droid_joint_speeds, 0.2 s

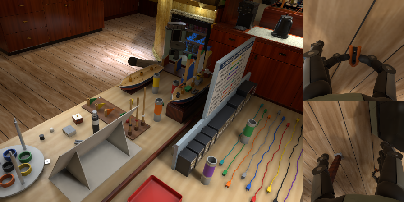R joints 132 57 -106 144 -84 29 53, 338 -239 368, 0 0 -100, -54 84 0, 126, tips 0 -75 145, 23 74 147, 0 74 147, -23 74 147. L joints 96 22 -124 90 -60 6 -45, 535 147 107, -3 1 -100, 93 -38 -3, 20, tips 0 21 129, 23 -79 145, 0 -16 131, -23 -82 144. Torso joints 31. Base. Camera 2414 -709 1726, -80 16 -57, 14 99 7

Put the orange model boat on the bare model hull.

[0.00, 0.00, 0.00, 0.00, 0.00, 0.00, 0.00, 0.00, 0.000, 0.000, 0.000, 0.000, 0.000, 0.000, 0.000, 0.000, 0.000, 0.000, 0.000, 0.000, 0.35, 0.19, 0.18, 0.42, -0.29, 0.12, 0.17, 0.96, 0.000, 0.000, 0.000, 0.000, 0.000, 0.000, 0.000, 0.000, 0.000, 0.000, 0.000, 0.000, 0.000, 0.000, 0.000, 0.00]
